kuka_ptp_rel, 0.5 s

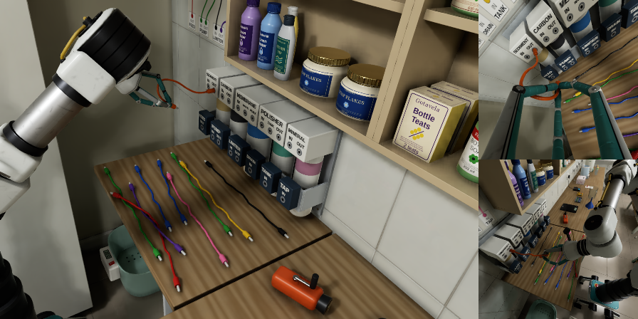R joints 140 12 -108 106 -102 69 75, 589 106 272, 77 9 -63, -56 -37 -74, 3, tips 0 -7 199, 8 3 199, -8 4 200. Torso joints 289. Base. Camera 126 -899 780, 51 67 -54, 82 -57 8

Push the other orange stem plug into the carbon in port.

PTP_REL {A1 2.15, A2 -3.66, A3 -5.56, A4 5.42, A5 -15.98, A6 2.13, A7 1.04}
GRIP(9.7)
